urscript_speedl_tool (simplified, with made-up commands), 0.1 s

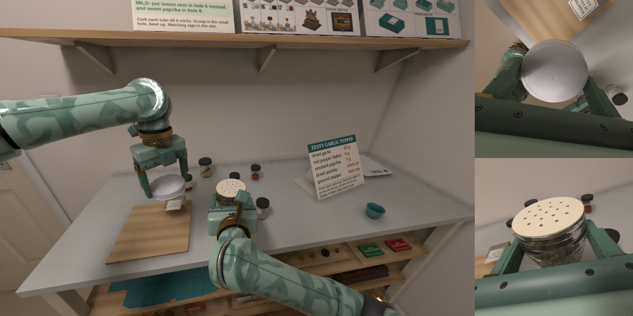R -18 335 379, -7 17 98, 100 1 7, 84. L -183 276 366, -1 100 0, 70 1 72, 89. Base. Camera 506, 0 48 88, 100 0 0

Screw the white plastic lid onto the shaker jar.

right: speedl(in_tool([0.000, 0.000, 0.000, 0.00, 0.00, 0.00]), a=5)
right: rq_move(83)
left: speedl(in_tool([-0.157, 0.167, -0.048, 0.02, 0.03, -0.23]), a=5)
left: rq_move(71)
set_base([0.000, 0.000, 0.00])
